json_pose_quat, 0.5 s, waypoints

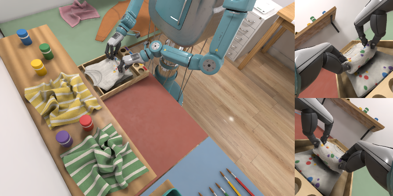R 393 -107 83, 37 23 -90, 89 19 41, 2, tips 12 33 125, 21 49 125, 3 52 126. L 392 -2 83, 38 -21 -90, -89 16 -42, 3, tips 17 -34 124, 22 -51 126, 4 -53 124. Base. Camera 739 548 866, -39 -35 -85, -80 59 11
{"right": {"position": [0.393, -0.107, 0.083], "rotation": [0.078, 0.600, 0.768, 0.209], "gripper": 0.002, "thumb": [0.012, 0.033, 0.125], "index": [0.021, 0.049, 0.125], "middle": [0.003, 0.052, 0.126]}, "left": {"position": [0.392, -0.002, 0.083], "rotation": [0.086, -0.614, 0.757, -0.207], "gripper": 0.003, "thumb": [0.017, -0.034, 0.124], "index": [0.022, -0.051, 0.126], "middle": [0.004, -0.053, 0.124]}, "base": [0.000, 0.000, 0.000]}

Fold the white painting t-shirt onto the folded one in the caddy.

{"right": {"position": [0.370, -0.108, 0.063], "rotation": [0.083, 0.602, 0.765, 0.213], "gripper": 0.000, "thumb": [0.018, 0.064, 0.112], "index": [0.018, 0.029, 0.116], "middle": [0.005, 0.042, 0.120]}, "left": {"position": [0.367, -0.003, 0.062], "rotation": [0.087, -0.614, 0.756, -0.211], "gripper": 0.000, "thumb": [0.018, -0.063, 0.112], "index": [0.018, -0.029, 0.114], "middle": [0.005, -0.048, 0.121]}}
